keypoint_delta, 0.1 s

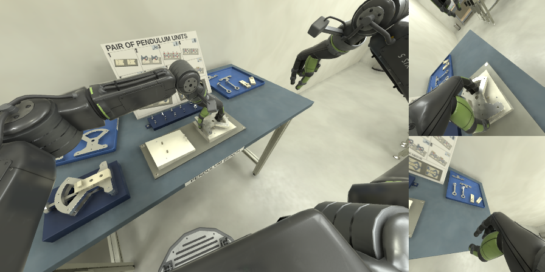R 319 225 457, 0 100 0, -7 0 100, 9, tips 15 30 125, 15 63 125, 6 43 74, -10 40 66, -22 39 59. L 19 354 401, -12 99 6, -82 -6 -57, 67, tips 15 -5 124, 24 -87 126, 7 -87 125, -10 -43 56, -22 -42 51. Base. Camera 407, 0 74 68, 100 0 0

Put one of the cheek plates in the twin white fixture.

R500500500500500504500500495t501501499i500500500m500500500r500500501l500500500 L501501499511501509487499492t501482499i499509500m498510499r500500500l501500500 B500500500
